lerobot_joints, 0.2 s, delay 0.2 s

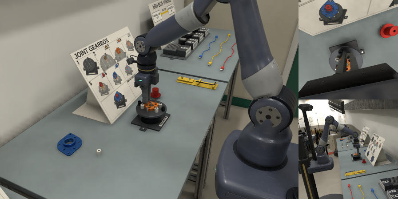R joints 9 33 91 0 56 -9, 495 -68 80, 1 0 -100, -1 -100 0, 13. Torso joints 489. Base. Camera 129 710 584, 36 -78 -51, -91 -41 0
{"j1.pos": 9.0, "j2.pos": 33.2, "j3.pos": 90.5, "j4.pos": 0.2, "j5.pos": 55.7, "j6.pos": -8.8, "grip.pos": 12, "t1.pos": 489.1, "forward.pos": 0.0, "left.pos": 0.0, "turn_left.pos": 0.0}

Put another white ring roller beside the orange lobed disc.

{"j1.pos": 9.0, "j2.pos": 33.3, "j3.pos": 90.7, "j4.pos": 0.2, "j5.pos": 55.4, "j6.pos": -8.8, "grip.pos": 21, "t1.pos": 489.1, "forward.pos": 0.1, "left.pos": 0.2, "turn_left.pos": 0.0}
